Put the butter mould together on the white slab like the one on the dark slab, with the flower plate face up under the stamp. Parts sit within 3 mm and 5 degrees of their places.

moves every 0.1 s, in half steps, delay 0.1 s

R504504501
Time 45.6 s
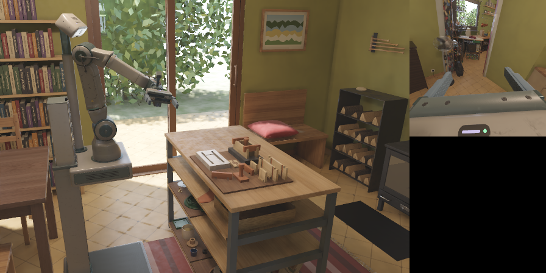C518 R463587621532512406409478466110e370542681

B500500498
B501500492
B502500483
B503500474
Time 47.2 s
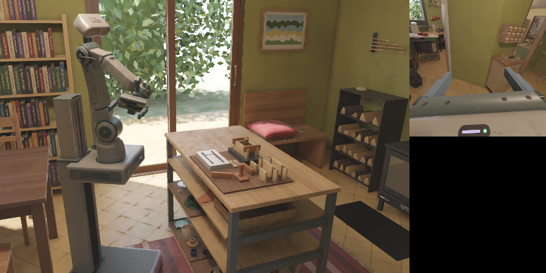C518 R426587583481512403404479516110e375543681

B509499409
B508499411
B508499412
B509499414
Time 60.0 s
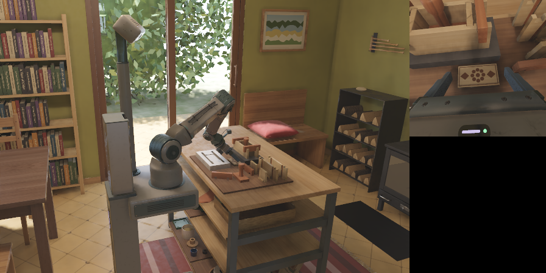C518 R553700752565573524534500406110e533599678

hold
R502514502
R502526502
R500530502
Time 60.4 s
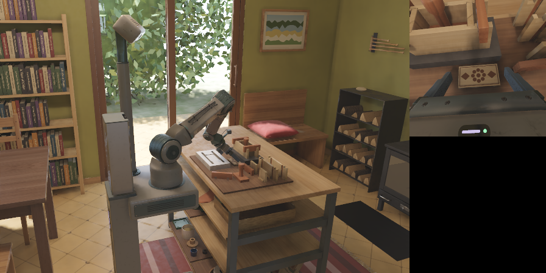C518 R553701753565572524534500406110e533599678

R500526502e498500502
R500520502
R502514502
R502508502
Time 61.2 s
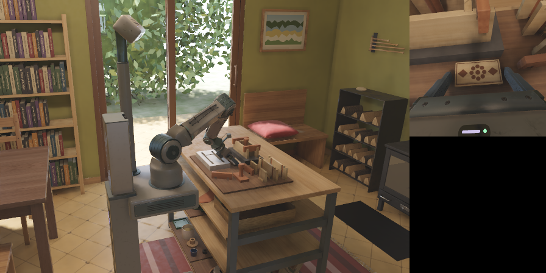C518 R553706752565572524534500406110e534604680

R502504502500500500460
R502504502498500500490
R502504502500500500490
R502504502500500500490
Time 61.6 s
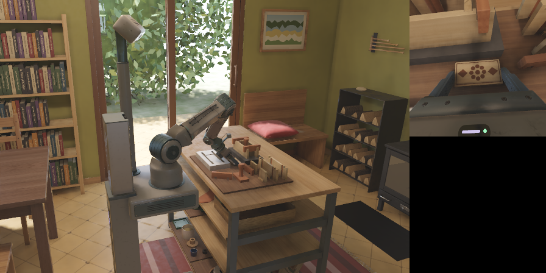C518 R553706753564573524534501406097e534603680

hold
hold
hold
hold
R502494502
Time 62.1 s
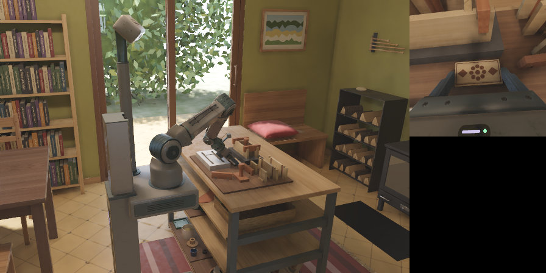C518 R553706752565572524535500406097e534604680

R500480502
R492460503
R480446503
R450446505e467440495
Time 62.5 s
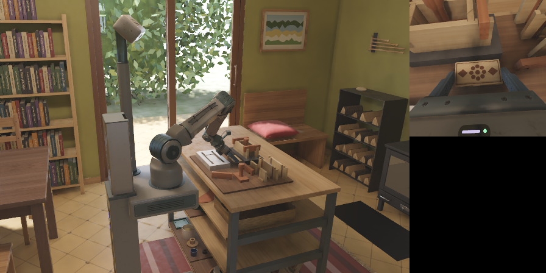C518 R552700753565572524535501406097e533600679

R420458508500498500500e458448506
R400478511e451464523
R397496511500498500500e448478534
R406510510e451490538
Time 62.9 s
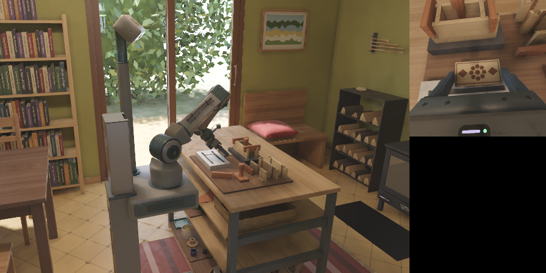C518 R535692754564572525536501407097e527593680

R425514509e456494533
R450518505
R470522504
R488516502
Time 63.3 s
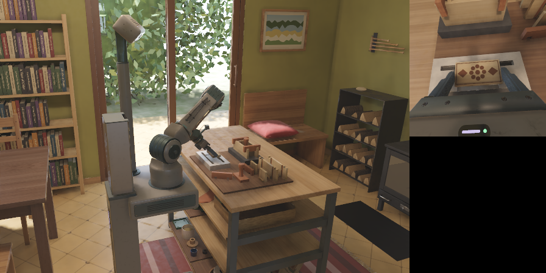C518 R520695755564572525536501407097e521594687

hold
hold
hold
R502506502
R502510502
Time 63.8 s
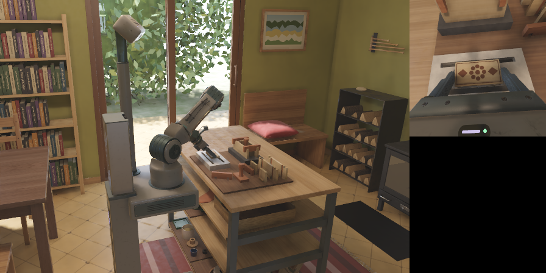C518 R519696755564573525536501407097e520595688

R500514502500498500500
R500514502
R500512500
R502508502
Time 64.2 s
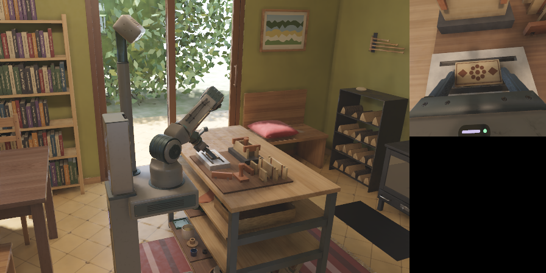C518 R519698756564572526537501407097e520596689

R502508502
R502508502
hold
R502504502
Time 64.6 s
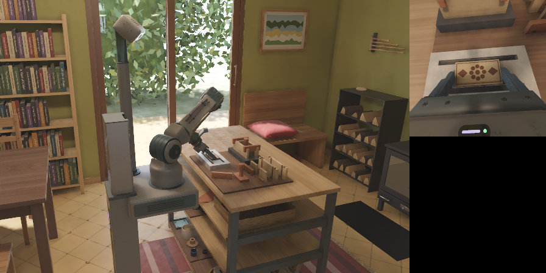C518 R519699756564572526537501407097e520597689

R502506502
hold
R502506500
hold
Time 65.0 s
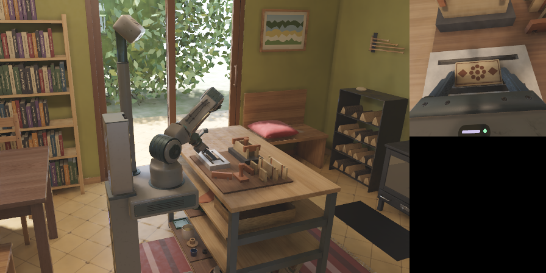C518 R519700756564572526537501407097e520598689

hold
hold
hold
R502504502500500500510
R502504502500500500506
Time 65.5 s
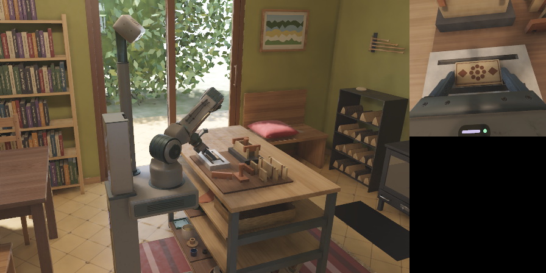C518 R519700756564572526537501407097e520598689

R500502502
R502494502
R504482499500502500507
R513466494500510500500
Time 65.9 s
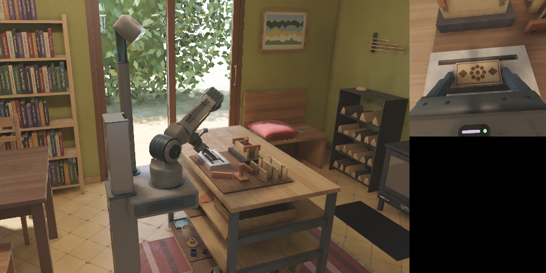C518 R519699756564572526537501407103e520597689

R526456486500518500460e493460481
R551458474500528500460e502464475
R569468463500534500460
R577480458500538500469
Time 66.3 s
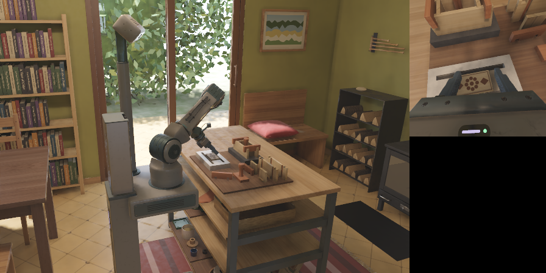C518 R528689750568572514519501402056e522591684

R575486459500538500500
R573490461500538500500
R571492461498538500500e511490480
R567494462498538500500
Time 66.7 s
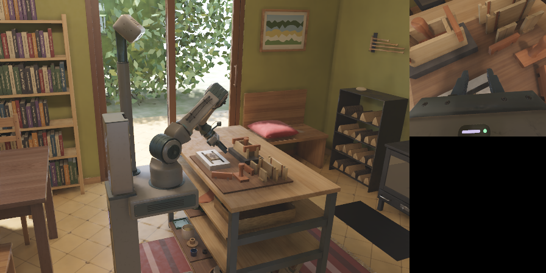C518 R543686741569572495492501400038e526591680

R565494462500538500500
R563494464500536500500
R561494465500536500500
R563494464500538500500
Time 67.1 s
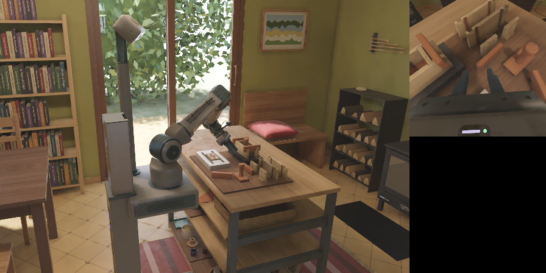C518 R555685734566573479469500405038e529592678

R562494467500538500500
R562494467500538500500e514498484
R562494467500536500500
R561494465500536500500
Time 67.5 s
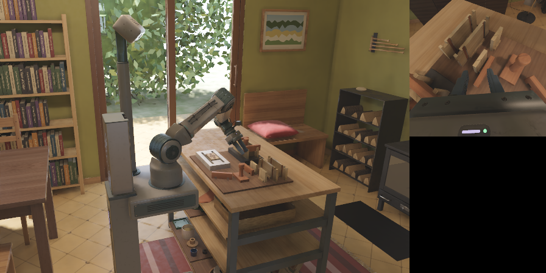C518 R568683726557573462444501417038e533596676

R563494464500536500500
R566494466500538500500
R568494466500538500500
R570494465500538500500
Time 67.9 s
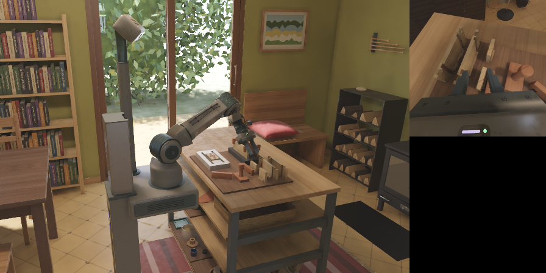C518 R581681718545573448424500435038e537601675

R574498465500536500500
R570508469500532500500e518522487
R559520477500526500500
R540528486500518500500
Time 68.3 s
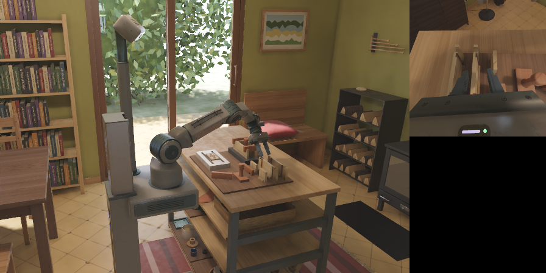C518 R594681710530573438410500456038e541610675

R524528496500512500500
R512520502
R509510505500502498500
hold
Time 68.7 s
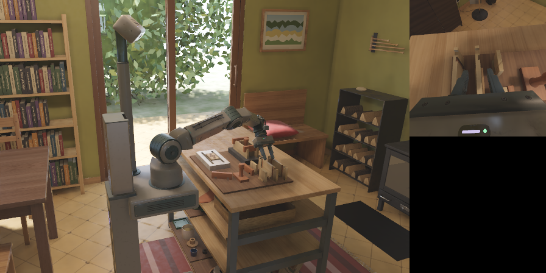C518 R598685708525573436407500463038e542619677

hold
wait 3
R507504507
hold
hold
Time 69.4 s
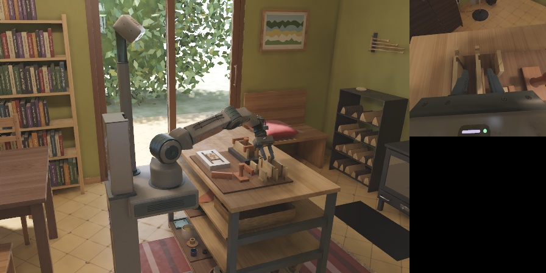C518 R598685708526572436407501463038e542619677

hold
R506514501
R506526497502500502500
R506538497
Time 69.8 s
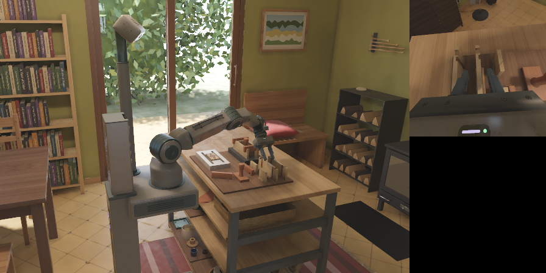C518 R598687708525573436407500463038e543619676

R505542503
R503540508
R505530507
R507522505
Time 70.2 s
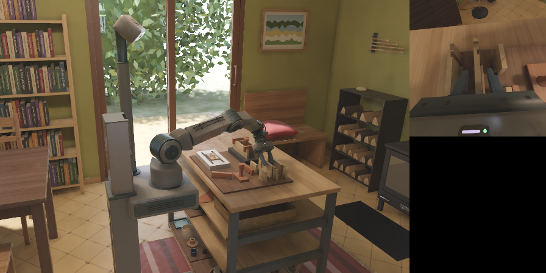C518 R598694708525573437407500463038e543622677

R507516505
hold
hold
R507502505500500500462
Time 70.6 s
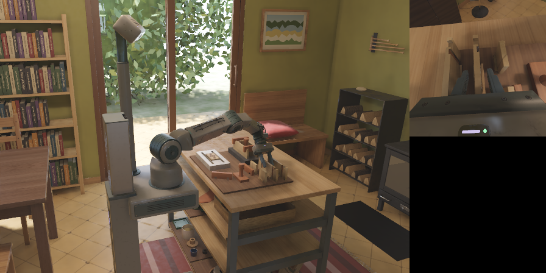C518 R598696707525573437407500463038e543624677

hold
hold
hold
hold
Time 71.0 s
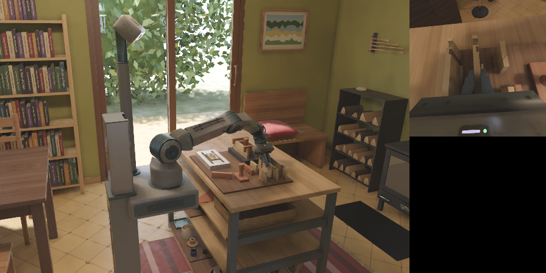C518 R598696707525573437407500463011e543624677

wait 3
R505488505
R505472503
R507458503500492500500
R507456505500480502500
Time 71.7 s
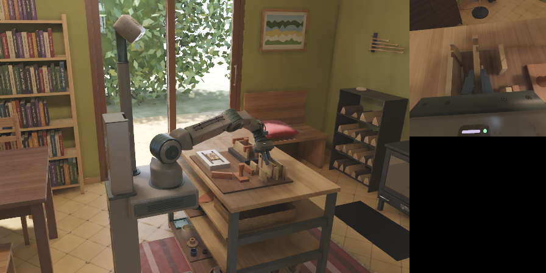C518 R598690707527573437408501461011e543619676

R505450507500470502500e499398456
R503444508500466502500e495394450
R501442510500464500500e487392451
R498444512500462500500e481396454
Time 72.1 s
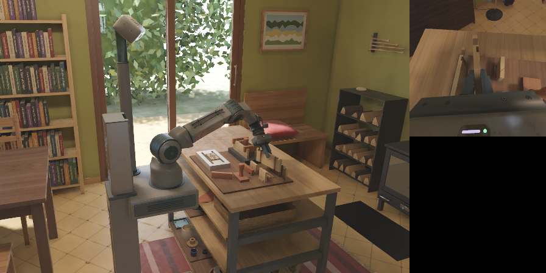C518 R598680708538573444417500444011e543608671

R494448513500462502500
R490452514500462502500
R486456516500462502500
R483460519500462500500
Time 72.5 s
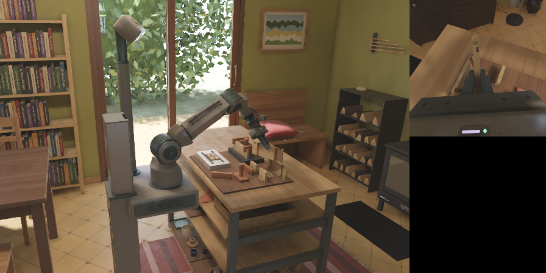C518 R596669711553573457436500423011e541594664

R479462521500462502500
R475466522500462502500
R471472522500464502500e470434458
R467480525500464500500
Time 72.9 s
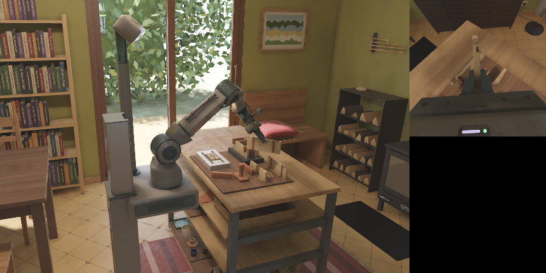C518 R591660715562574473460500408011e536582657

R468486527500462500500
R464488528500462502500
R461492526498462502500
R461498526498462502500
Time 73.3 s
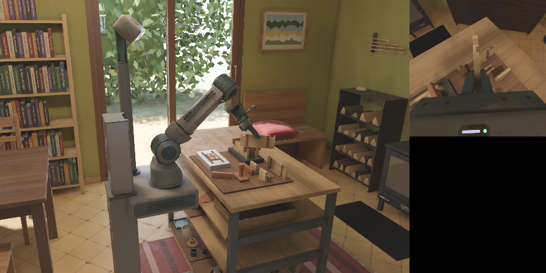C518 R583657720567574491486500401011e533575652

R462502528500462502500
R462504528500462502500e473462468
R462506528500462502500
R462510528500462502500
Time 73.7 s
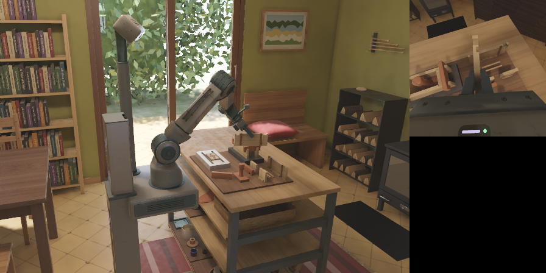C518 R574656725567574510514500401011e530570647

R460510528500462502500
R459512526500462500500
R461514526500462500500
R461516526500462502500
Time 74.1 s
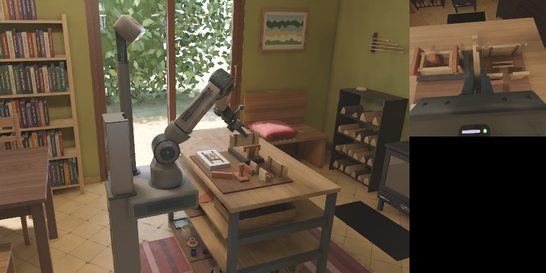C518 R565658731562574527541500409011e529568644

R461516524500462502500e486480476
R459516524500462502500
R457518527500462502500
R457518527500462502500
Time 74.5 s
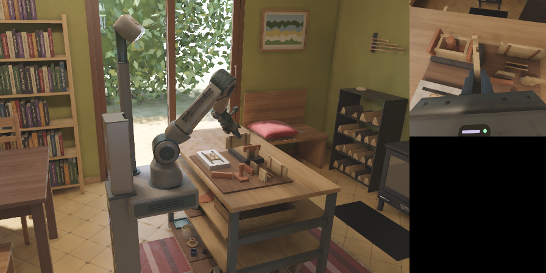C518 R555662736550574545567500426011e531568641

R457518525500462502500
R457516525500462502500
R457516525500462500500
R455518525500462500500e497494490
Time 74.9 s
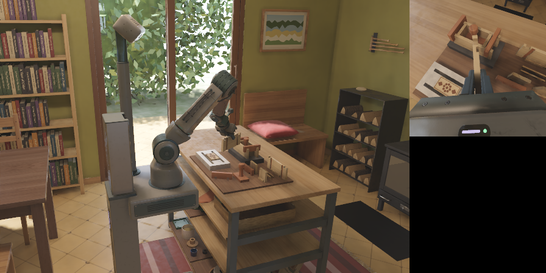C518 R546664741537574555583501444011e532569640

R455518523498462502500e497496492
R455518523498462502500e495494495
R455516523500462502500e492492501
R453518525500462502500
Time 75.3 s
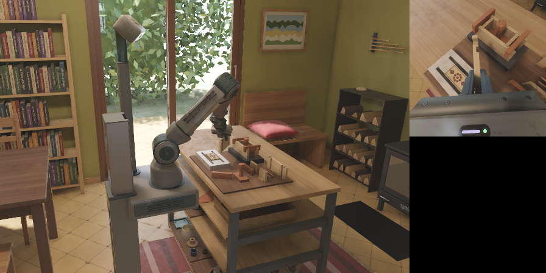C518 R535668746518575564596500472011e534572641

R451518525500462500500
R451520525500462500500
R451520523500462502500
R451522523498462502500
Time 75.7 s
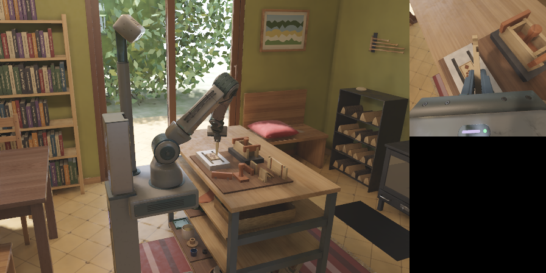C518 R525672750503574567600500496011e534573645

R449526526498462500500
R451530525500462500500
R462534520500466500500
R475534512498474502500
